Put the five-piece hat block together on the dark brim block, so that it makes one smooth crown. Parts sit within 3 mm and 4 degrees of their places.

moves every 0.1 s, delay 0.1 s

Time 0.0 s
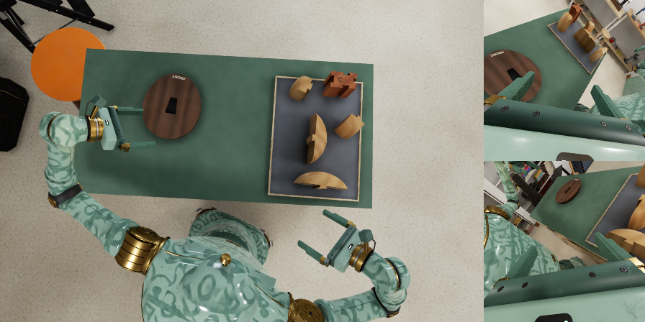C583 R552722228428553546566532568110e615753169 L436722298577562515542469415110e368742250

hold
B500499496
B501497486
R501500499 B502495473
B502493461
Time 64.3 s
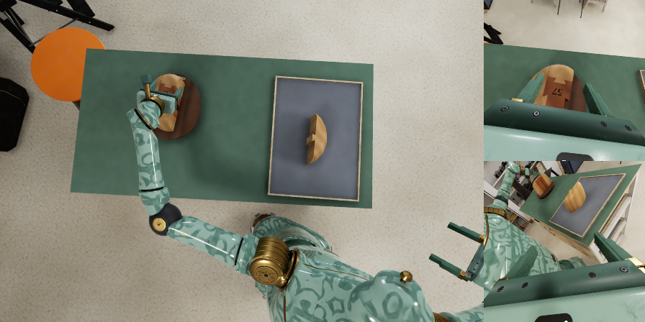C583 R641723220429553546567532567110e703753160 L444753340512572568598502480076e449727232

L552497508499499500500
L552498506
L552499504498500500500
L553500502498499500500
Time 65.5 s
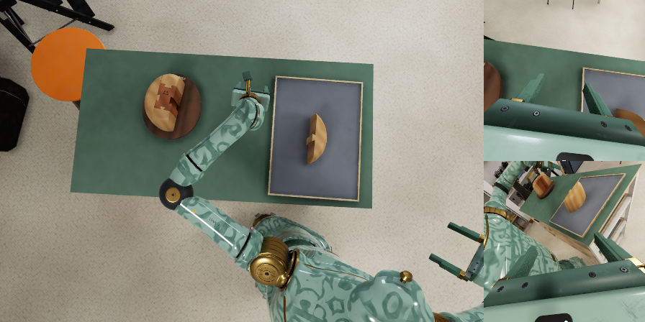C583 R641723220429553546567532567110e703752160 L514752339508577564599502485076e458714251

L548501478498499500500
L546500476498499499500
L545500473498499499500
L544500470498499500500e525483519
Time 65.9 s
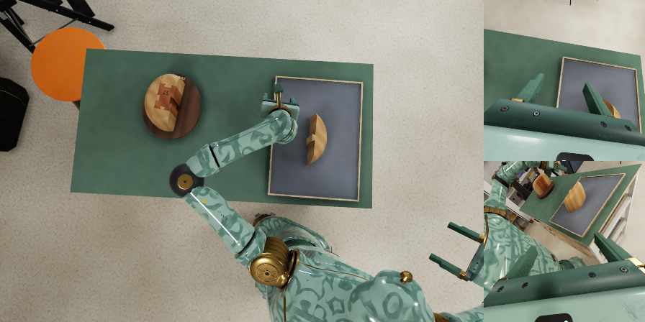C583 R641723220429553546567532567110e703752160 L535752329507578562599501487076e466708259

L543499467e526482518
L540500465498500500500e528485517
L538501463498499500500e531484517
L535503462498499500500e532486516
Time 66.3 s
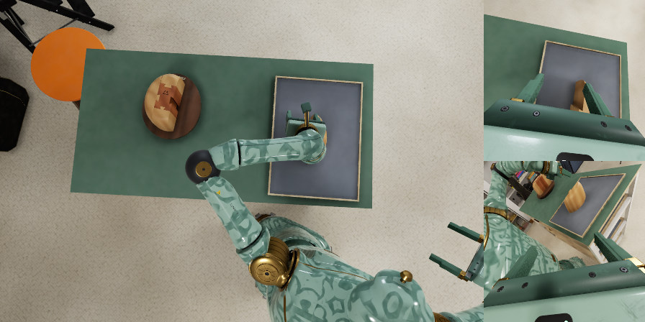C583 R641723220429553546567532567110e703752160 L554752314506579560599501488076e478701268

L533504461498500499500e534488514
L527506466498500499500
L520508472
L513509482499500500500
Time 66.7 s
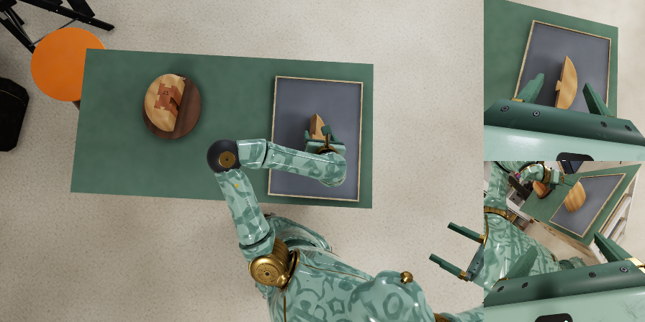C583 R641723220429553546567532567110e703752160 L567755299506580559599501489076e492696274

L506508491
L502505497499500500500
L500501499
hold
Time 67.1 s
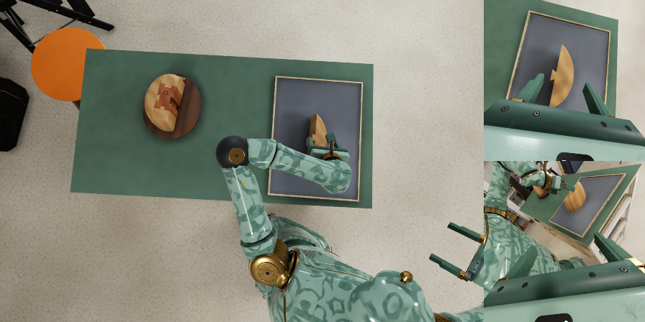C583 R641723220429553546567532567110e703752160 L570758295505581558599501490076e498696276

hold
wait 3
L499500501
hold
hold
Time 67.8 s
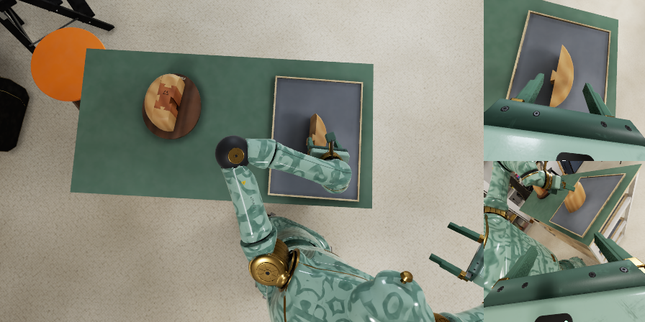C583 R641723220429553546567532567110e703752160 L569758295506581558599501490076e497696276

hold
L500504501
L500509504
L500515508
L501519510
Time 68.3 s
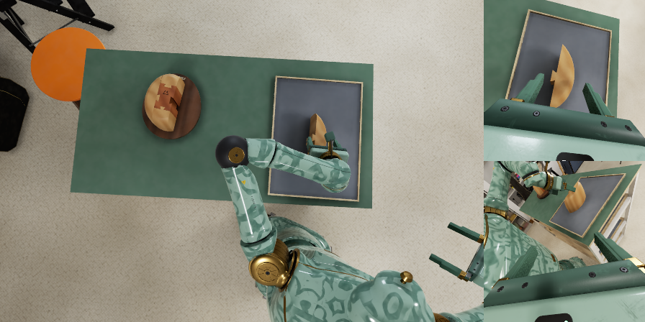C583 R641722220429553546567532567110e703752160 L569760296505581558599501490076e497697277

L501519510
L500517509501500500500
L500513506
L500508504
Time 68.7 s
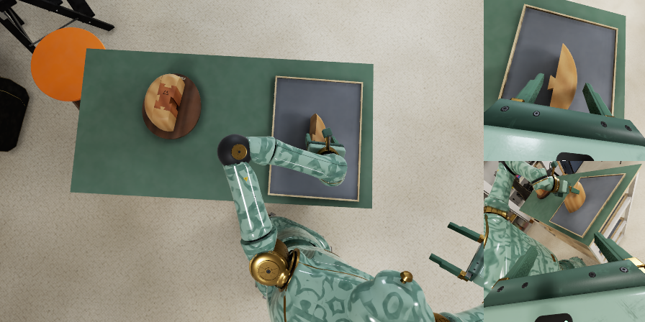C583 R641723220429553546567532567110e703752160 L570768301505581558599501490076e498702278

hold
hold
L500500499500500500460
L500500500500500500460
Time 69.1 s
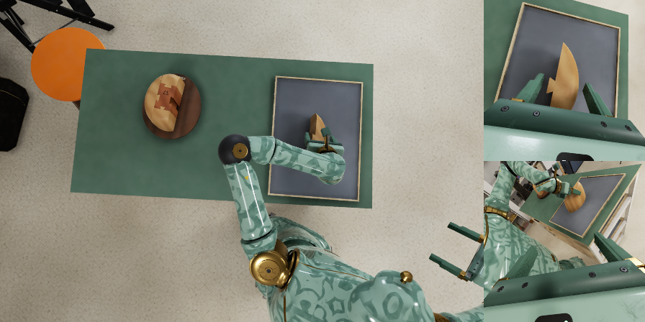C583 R641722220429553546567532567110e703752160 L570770302505581559599501490076e498704279

L500500500500499500460
L499500500500499500490
L499500500500500500490
L499500500500500500490
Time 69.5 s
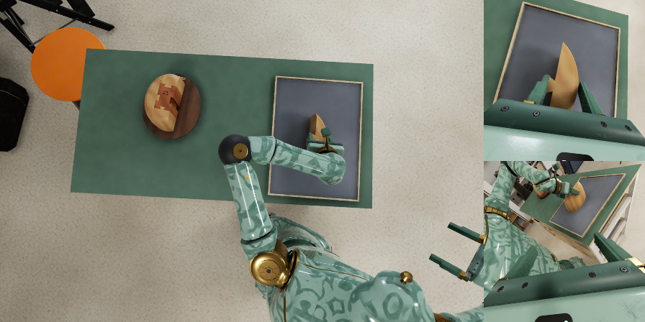C583 R641723220429553546567532567110e703752160 L570770302505581559600500490054e499704279

L500500500500500501500
hold
hold
L499500500
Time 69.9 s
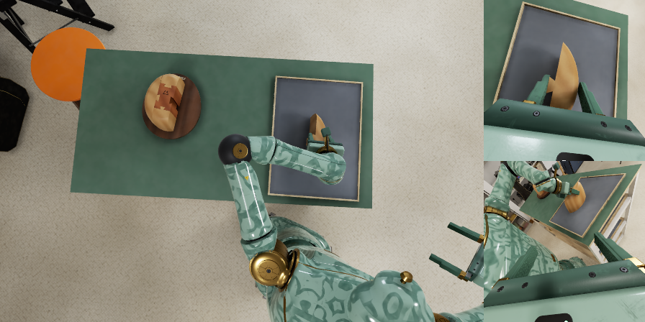C583 R641723220429553546567532567110e703752160 L570770302505581559600500490054e499704279

hold
hold
L499493500
L498484500
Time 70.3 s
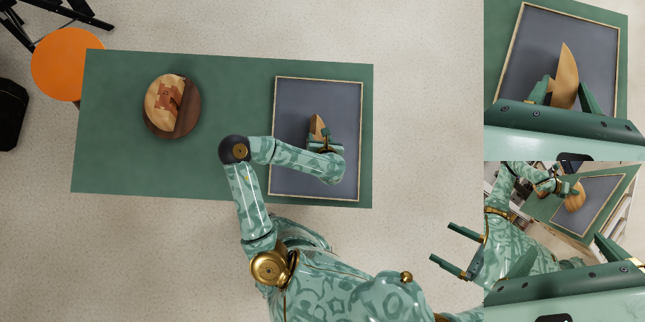C583 R641723220429553546567532567110e703752160 L570770302505581559600500490054e498704279

L495468501e490482492
L489456502e481477487
L480452504501501500500
L472454506
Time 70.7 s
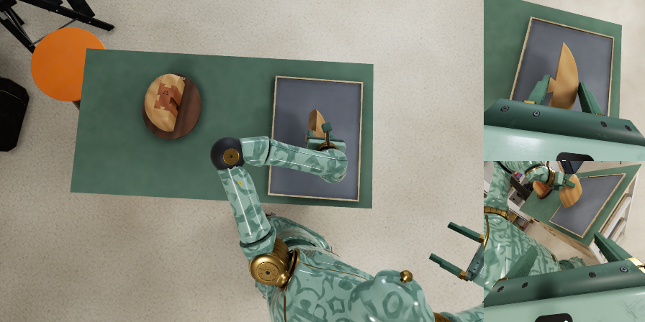C583 R641722220429553546567532567110e703752160 L566756303505581558599501490054e494697275

L464461508500501499500
L458466510
L453472511501501500500
L451477512
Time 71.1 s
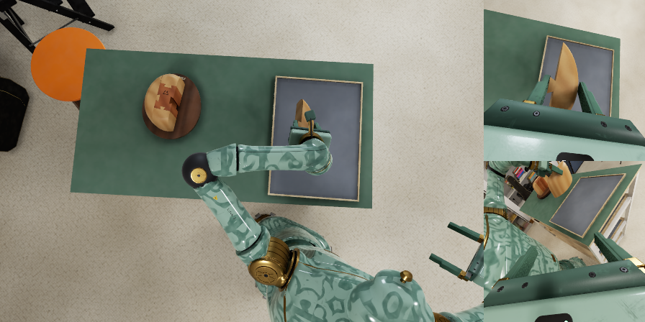C583 R641722220429553546567532567110e703753160 L550740307507581558599500488054e477696265

L450482512501501500500
L449485512501501500500
L448489512501501500500
L447491512
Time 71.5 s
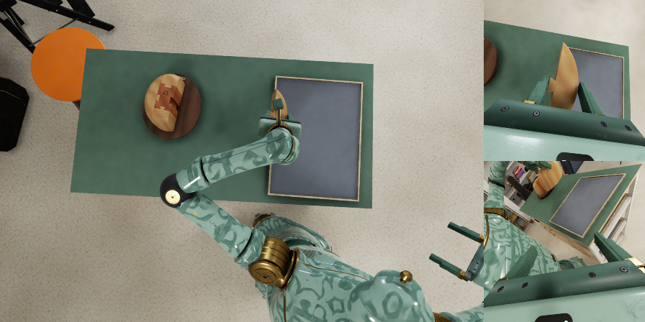C583 R641722220429553546567532567110e703753160 L528733312508581558599500486054e461706253

L447493513500501500500
L448494513
L447496512501501501500
L446497512501501501500
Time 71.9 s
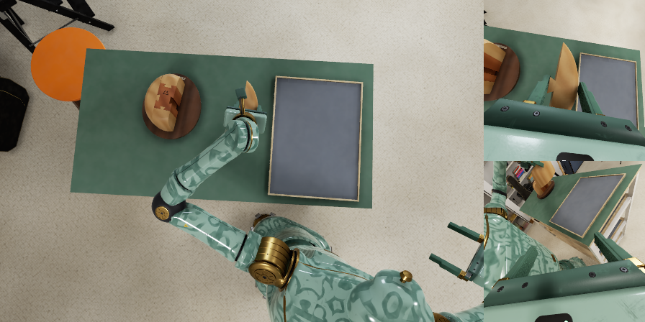C583 R641722220429553546567532567110e703753160 L505731318510581557599500484054e453717243

L447498512501501500500
L447498512501501500500
L447498512500501500500e498511492
L448499512500501500500
